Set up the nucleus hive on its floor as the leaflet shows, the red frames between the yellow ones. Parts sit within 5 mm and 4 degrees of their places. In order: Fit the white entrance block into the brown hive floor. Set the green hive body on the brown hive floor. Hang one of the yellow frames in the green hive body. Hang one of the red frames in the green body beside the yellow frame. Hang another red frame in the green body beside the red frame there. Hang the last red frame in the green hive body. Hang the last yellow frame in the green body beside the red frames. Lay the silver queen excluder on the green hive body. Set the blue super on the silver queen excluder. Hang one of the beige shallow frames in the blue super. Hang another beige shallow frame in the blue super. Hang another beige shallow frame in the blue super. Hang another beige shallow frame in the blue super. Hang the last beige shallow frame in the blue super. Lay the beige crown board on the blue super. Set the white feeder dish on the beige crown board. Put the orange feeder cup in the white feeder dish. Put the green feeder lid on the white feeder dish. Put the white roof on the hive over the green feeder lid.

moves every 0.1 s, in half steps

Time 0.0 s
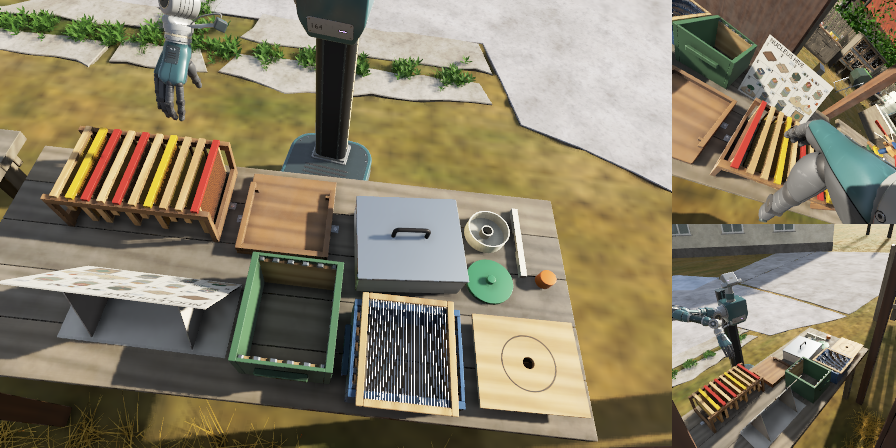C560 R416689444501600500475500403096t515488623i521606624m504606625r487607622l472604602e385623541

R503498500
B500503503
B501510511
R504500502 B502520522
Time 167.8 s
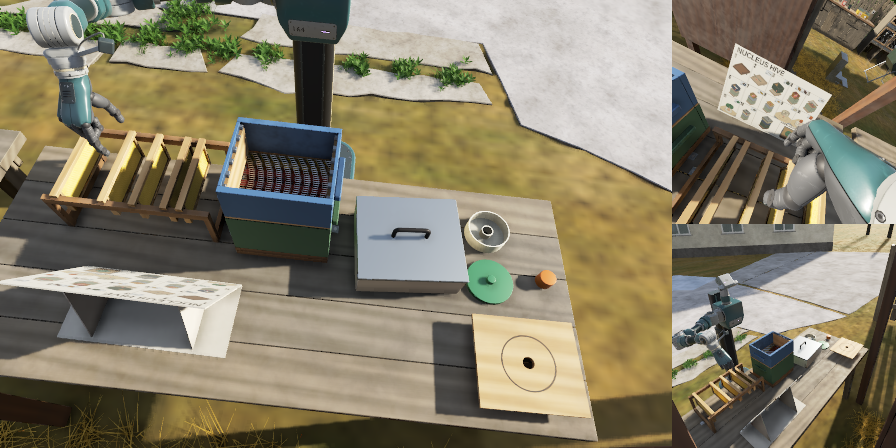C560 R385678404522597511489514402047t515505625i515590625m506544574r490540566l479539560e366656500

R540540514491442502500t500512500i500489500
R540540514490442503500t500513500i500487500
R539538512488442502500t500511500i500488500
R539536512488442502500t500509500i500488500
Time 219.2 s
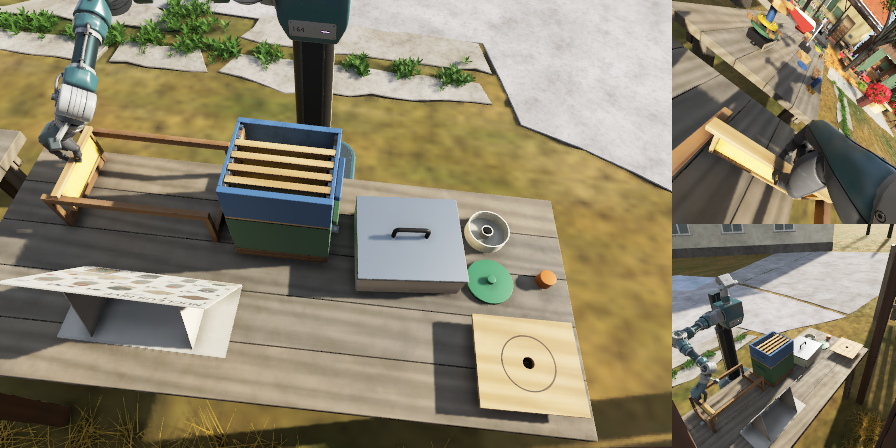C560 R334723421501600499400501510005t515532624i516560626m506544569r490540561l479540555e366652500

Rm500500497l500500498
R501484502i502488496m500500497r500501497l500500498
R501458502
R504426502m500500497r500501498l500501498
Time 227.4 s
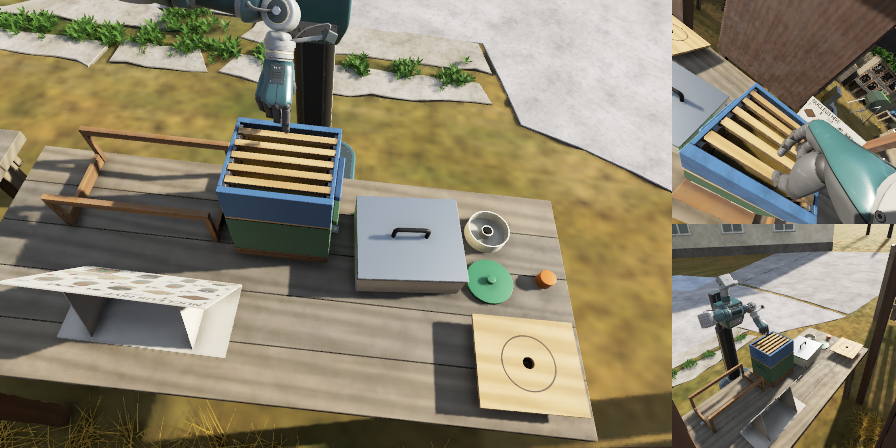C560 R479674415501600500489500401011t515530624i521567626m507545562r489543556l478542551e401622462

hold
hold
R504502502
hold
hold
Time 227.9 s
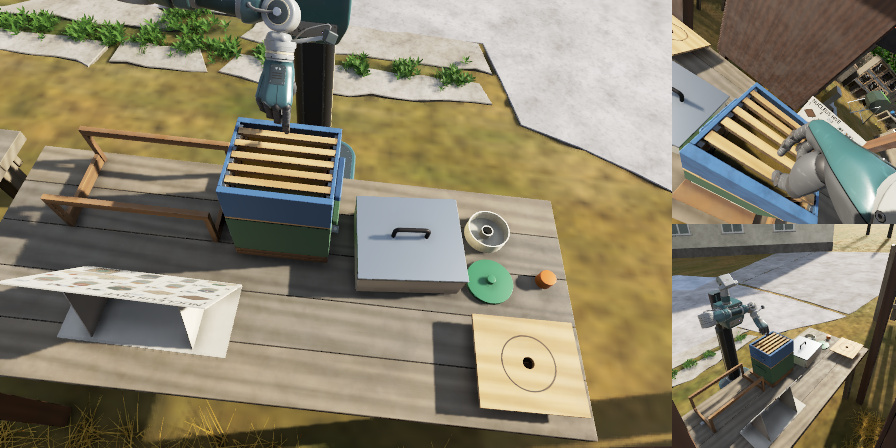C560 R479675415501600500489500401011t515530625i521567626m507545562r489543556l478542551e401622462

hold
hold
B504504504
B510509512
B518516521
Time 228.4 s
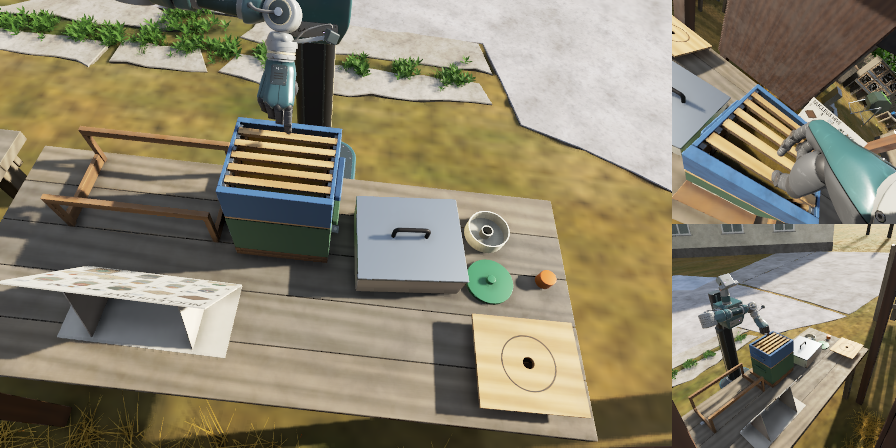C560 R481674414501600500490500400011t515530625i521567626m507545562r489543556l478542551e403622459

B526523530
B533530537
R503500500 B539535545
B543540551
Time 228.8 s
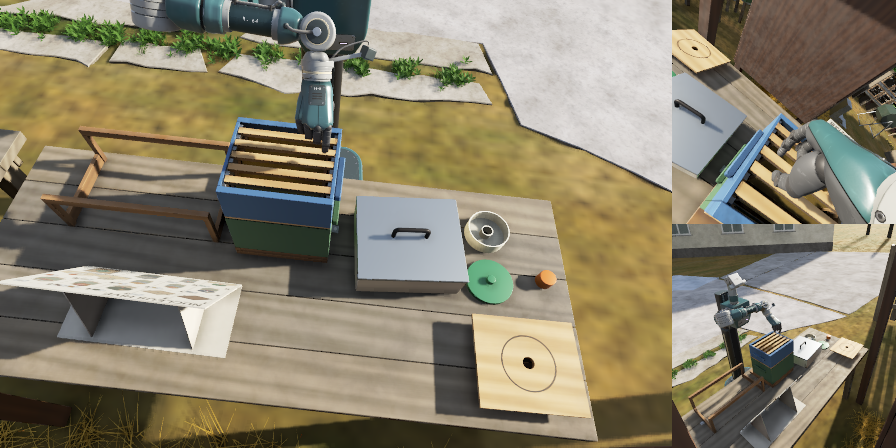C560 R500675402501600500499500400011t515530625i521567626m507545562r489543556l478542551e422622438

B547544556
B549547559
B551549561
B553551563
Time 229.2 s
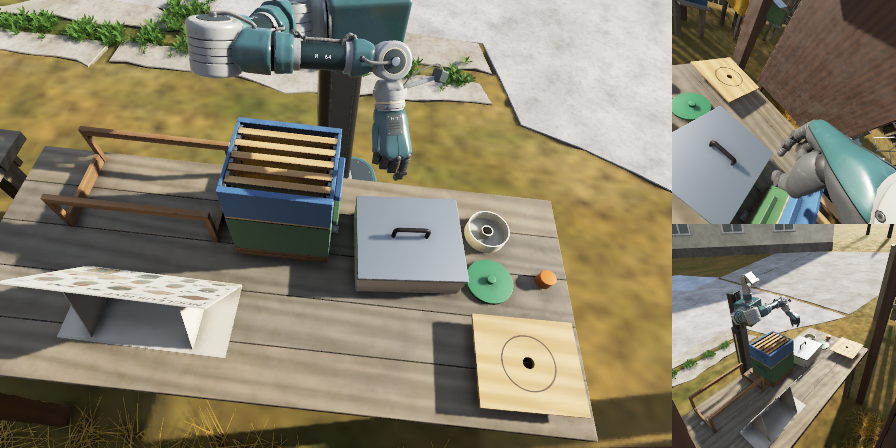C560 R544675383501600501517500401011t515530625i521567626m507545562r489543556l478542551e456622407

B553551563
B552549563
B549547560
B547544556
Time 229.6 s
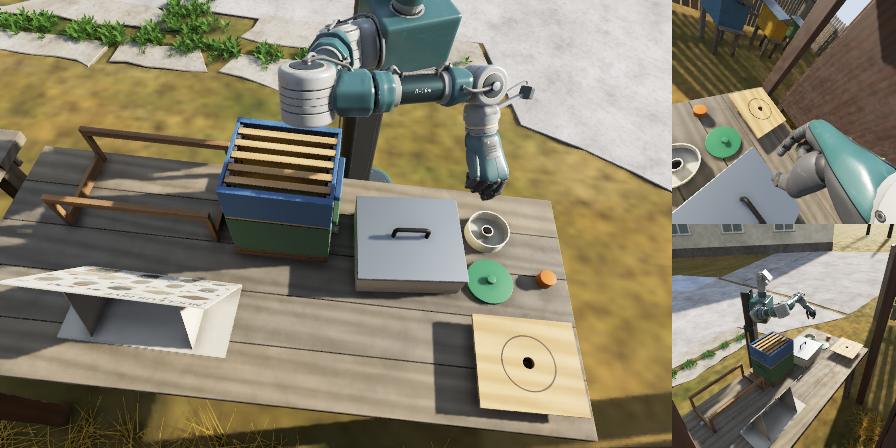C560 R589675372500600501534500406011t515530625i521567626m507545562r489543556l478542551e498622380

B543540550
B538535545
B532530538
B526524530
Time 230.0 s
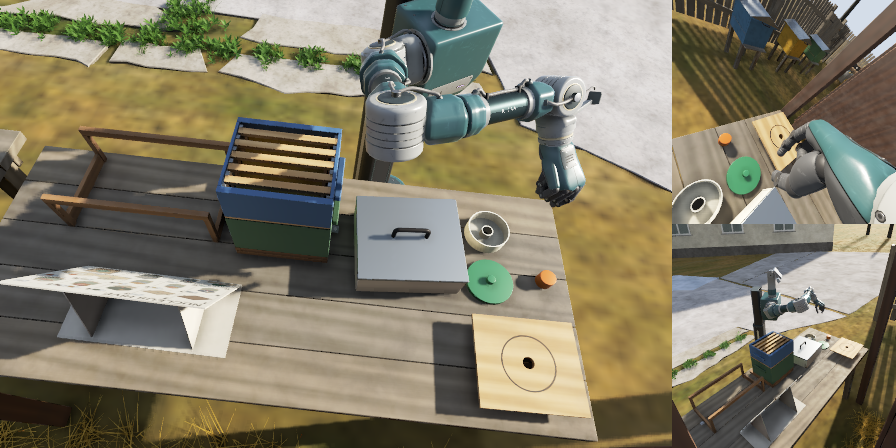C560 R623675369500600501546501411011t515530625i521567626m507545562r489543556l478542551e532622366

B519517522
B511509513
hold
hold
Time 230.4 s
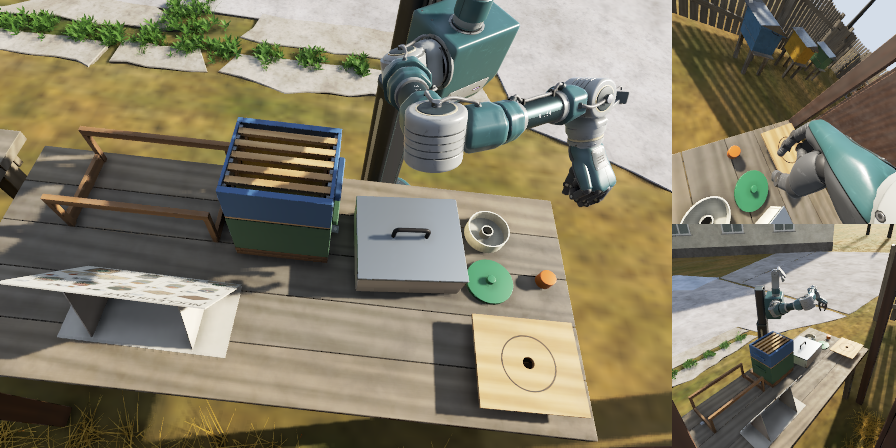C560 R635675370500600501550500413011t515530625i521567626m507545562r489543556l478542551e544622362

hold
hold
hold
hold
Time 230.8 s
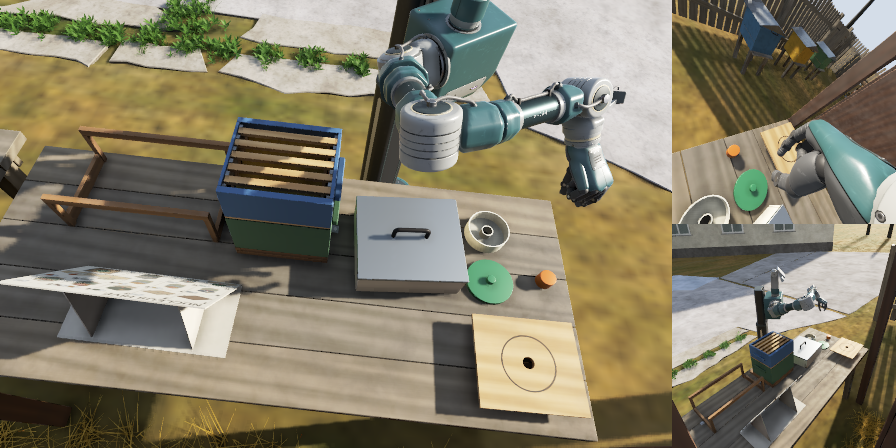C560 R634675370500600501550500413011t515530625i521567626m507545562r489543556l478542551e543622362

hold
hold
hold
Rt500498501i501504501m500499502
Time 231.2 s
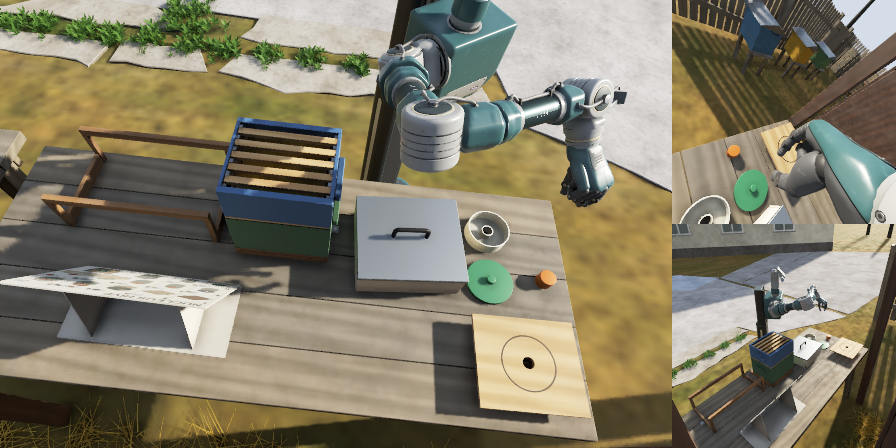C560 R634675370500600501550500413011t515530625i521567626m507545562r489543556l478542551e543622362

Rt500487502i501514502m499497516r500500501
Rt500472502i502528501m498511546r501498502l500499501
Rt500466499i502529499m499541558r501498506l501498505
Rt501473497i502525496m500558544r500499508
